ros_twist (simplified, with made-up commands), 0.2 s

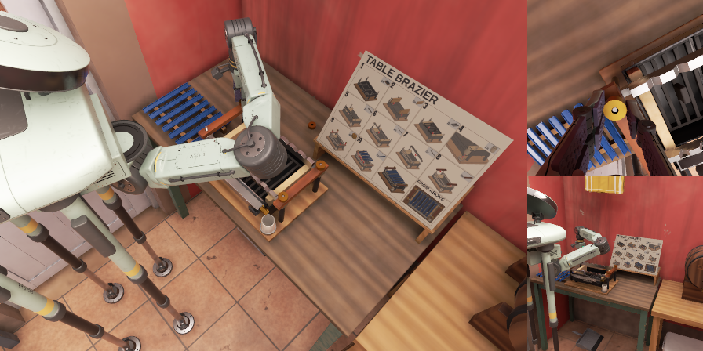R 605 141 169, 0 0 -100, -22 -98 0, 26. Base. Camera 281 -622 1022, 25 48 -84, 89 -46 0

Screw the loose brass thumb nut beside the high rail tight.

twist: {linear: {x: -0.005, y: 0.004, z: -0.001}, angular: {x: 0.00, y: 0.00, z: -2.07}}
gripper: {position: 0.020}
cmd_vel: {linear: {x: 0.000, y: 0.000}, angular: {z: 0.00}}
